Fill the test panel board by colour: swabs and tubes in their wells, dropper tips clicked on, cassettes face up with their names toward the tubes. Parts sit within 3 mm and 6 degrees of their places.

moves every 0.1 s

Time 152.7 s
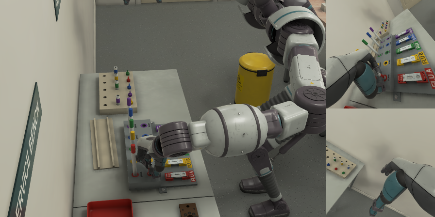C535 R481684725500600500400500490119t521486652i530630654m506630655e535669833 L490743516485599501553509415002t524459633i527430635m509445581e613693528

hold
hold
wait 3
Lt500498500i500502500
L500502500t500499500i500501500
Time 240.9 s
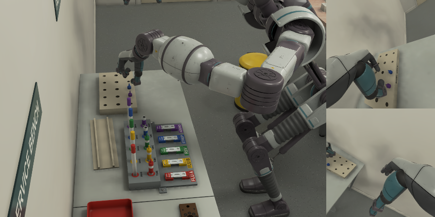C535 R481684725500600500400500490119t521486652i530630654m506630655e535668833 L469734638485599496564507423018t524469633i525415636m509446593e576684540

L493522530e478503511
L496515518e488502506
L499507508e497502501
L499500502501500501500
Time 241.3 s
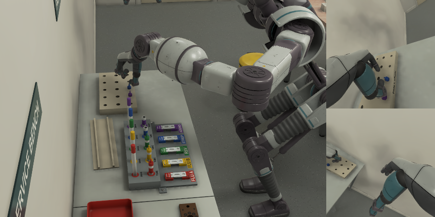C535 R481683725500600500400500490119t521486652i530630654m506630655e535668833 L467739644484599497564507423018t524469633i525415636m509446593e570684544

hold
hold
hold
hold
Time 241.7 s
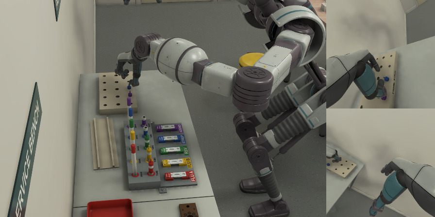C535 R481684725500600500400500490119t521486652i530630654m506630655e535668833 L467739644484599497564508423018t524469633i525415636m509446593e570685544

hold
L500500500
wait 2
L501510500t500497500i501504500
L501519500t500495500i501505500
L501522500i501505500
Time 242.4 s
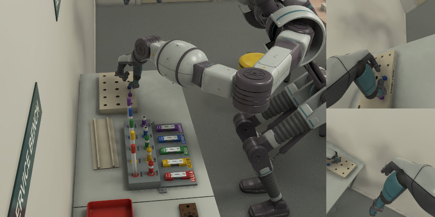C535 R481684725500600500400500490119t521486652i530630654m506630655e535668834 L468743644484599497564508423014t524466633i526418636m509446593e570687543

L500517500i500505500
L501512500i500505500
L500507500t499498500i500505500
Lt500498500i501505500
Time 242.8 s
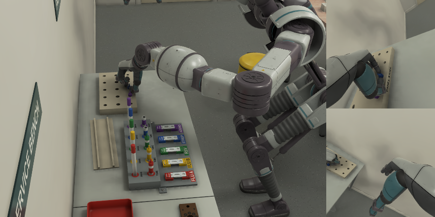C535 R481683725500600500400500490119t521486652i530630654m506630655e535668833 L468748644484599497564508423007t524463633i526424635m509446593e570689543

Lt500497500i501505500
Lt500497500i500505500
Lt500501500i499500500
Lt501498499i500502499m500500499
